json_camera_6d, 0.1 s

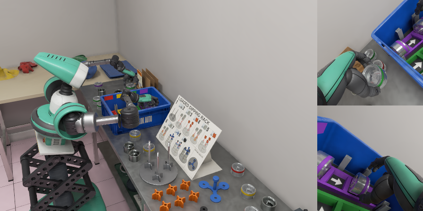R -52 8 1978, 38 70 60, 84 -54 9, 73, tips 15 3 124, 24 90 125, 6 91 125, -10 40 65, -21 40 59. L -203 -146 2140, -1 87 49, -96 12 -25, 60, tips 15 -8 125, 24 -83 125, 6 -83 125, -9 -41 58, -21 -40 53. Base. Camera 1059, 1 -87 -49
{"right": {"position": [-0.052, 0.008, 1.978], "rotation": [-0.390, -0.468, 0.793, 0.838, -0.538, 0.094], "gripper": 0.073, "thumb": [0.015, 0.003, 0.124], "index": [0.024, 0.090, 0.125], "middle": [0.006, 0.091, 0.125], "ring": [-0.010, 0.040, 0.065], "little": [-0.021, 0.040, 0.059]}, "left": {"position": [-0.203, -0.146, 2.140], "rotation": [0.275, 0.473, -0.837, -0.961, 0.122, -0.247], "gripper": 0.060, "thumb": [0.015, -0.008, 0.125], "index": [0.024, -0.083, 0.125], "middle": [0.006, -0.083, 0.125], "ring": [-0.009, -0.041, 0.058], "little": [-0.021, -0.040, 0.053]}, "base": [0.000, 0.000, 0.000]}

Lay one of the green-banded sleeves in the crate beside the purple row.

{"right": {"position": [-0.065, -0.006, 1.963], "rotation": [-0.426, -0.321, 0.846, 0.778, -0.608, 0.161], "gripper": 0.074, "thumb": [0.015, 0.003, 0.124], "index": [0.024, 0.091, 0.125], "middle": [0.006, 0.091, 0.125], "ring": [-0.010, 0.040, 0.065], "little": [-0.021, 0.039, 0.059]}, "left": {"position": [-0.177, -0.200, 2.119], "rotation": [0.275, 0.474, -0.836, -0.961, 0.124, -0.246], "gripper": 0.045, "thumb": [0.016, -0.026, 0.124], "index": [0.023, -0.073, 0.124], "middle": [0.006, -0.074, 0.123], "ring": [-0.010, -0.042, 0.057], "little": [-0.021, -0.041, 0.052]}, "base": [0.000, 0.000, 0.000]}
